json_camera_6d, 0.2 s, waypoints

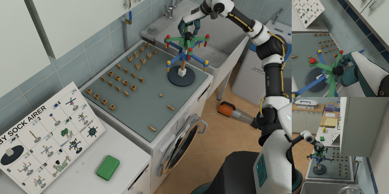R 207 -305 1174, 1 62 79, -99 -12 11, 29, tips 16 25 125, 24 70 125, 5 69 125, -10 43 56, -22 41 51. Base. Camera 1901, 0 -62 -79
{"arm": {"position": [0.207, -0.305, 1.174], "rotation": [-0.161, 0.778, -0.607, -0.987, -0.123, 0.105], "gripper": 0.029, "thumb": [0.016, 0.025, 0.125], "index": [0.024, 0.070, 0.125], "middle": [0.005, 0.069, 0.125], "ring": [-0.010, 0.043, 0.056], "little": [-0.022, 0.041, 0.051]}, "base": [0.000, 0.000, 0.000]}

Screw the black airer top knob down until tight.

{"arm": {"position": [0.208, -0.305, 1.175], "rotation": [0.062, 0.786, -0.615, -0.998, 0.054, -0.032], "gripper": 0.039, "thumb": [0.015, 0.019, 0.125], "index": [0.024, 0.076, 0.125], "middle": [0.005, 0.075, 0.125], "ring": [-0.010, 0.042, 0.057], "little": [-0.021, 0.041, 0.052]}, "base": [0.000, 0.000, 0.000]}
